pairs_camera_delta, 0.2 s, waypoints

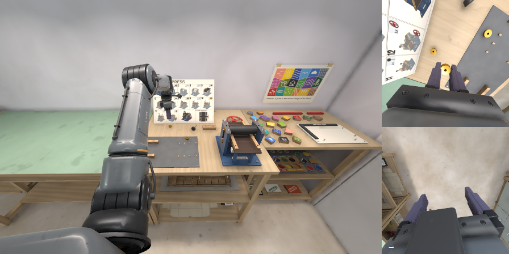R 298 503 -105, 0 80 59, 12 59 -80, 94. L -153 -76 903, 0 80 60, 24 58 -78, 23. Base. Head 83 36. Camera 602, 0 -80 -59

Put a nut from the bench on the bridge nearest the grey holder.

R: position x=+0 y=+0 z=+0 rotation rx=+0.1 ry=+0.0 rz=+0.0 | L: position x=+36 y=+1 z=-19 rotation rx=-0.5 ry=-7.2 rz=-5.3 grip=-23 | base forward=+0 left=+0 turn_left=+0.0 | head pan=-0.1 tilt=+0.0
